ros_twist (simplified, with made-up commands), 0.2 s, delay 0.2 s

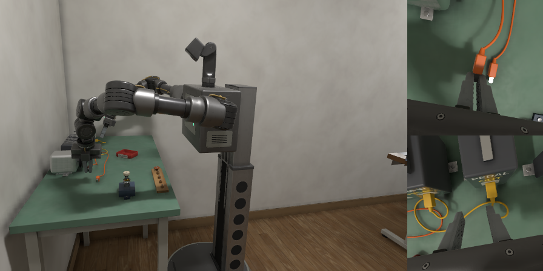R 563 -479 932, 39 8 -92, 6 -100 -7, 36. L 586 37 913, 3 -29 -96, -100 5 -4, 7. Base. Camera 434 1203 1362, -29 -93 -25, -96 28 5

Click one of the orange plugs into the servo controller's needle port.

right_twist: {linear: {x: -0.014, y: 0.222, z: 0.066}, angular: {x: 0.40, y: 0.39, z: 0.43}}
right_gripper: {position: 0.036}
left_twist: {linear: {x: -0.049, y: -0.095, z: 0.046}, angular: {x: -0.40, y: -0.40, z: -0.40}}
left_gripper: {position: 0.000}
cmd_vel: {linear: {x: 0.000, y: 0.000}, angular: {z: 0.00}}
